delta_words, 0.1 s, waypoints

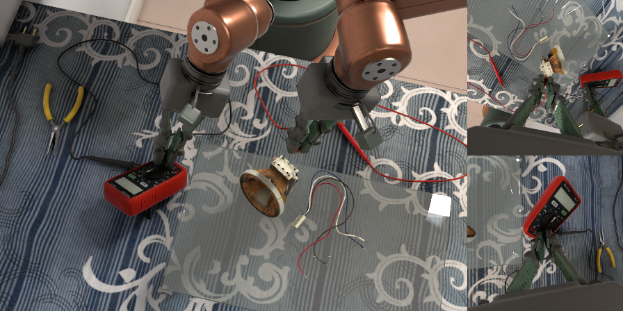R -74 994 441, -33 89 -32, -94 -35 -1, 8. L 139 905 425, -20 98 -3, -97 -21 -14, 8. Camera 1805, 4 91 40, 100 -4 0

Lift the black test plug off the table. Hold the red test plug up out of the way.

R right 1 near 1 tipright 1 close 8 L near 1 tipaway 0 close 8
